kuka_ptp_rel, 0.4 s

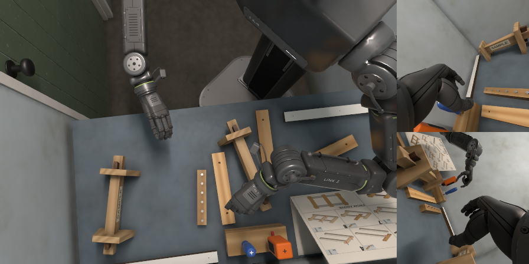R joints 22 52 -56 105 137 -19 -119, 452 -80 151, 50 50 -71, 1 81 58, 58, tips 13 4 105, 18 75 106, 4 75 105, -11 75 102, -23 75 92. L joints 8 51 -29 137 10 -74 51, 449 212 218, 25 2 -97, -97 3 -25, 24, tips 12 -14 104, 13 -64 105, 5 -37 62, -8 -34 55, -18 -33 50. Torso joints 840. Base. Camera 474 100 1062, -10 -10 -99, -70 71 0

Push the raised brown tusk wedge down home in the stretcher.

L: PTP_REL {A1 8.11, A2 -11.54, A3 -11.09, A4 -4.01, A5 -11.55, A6 0.50, A7 -7.25}
L: GRIP(23.7)
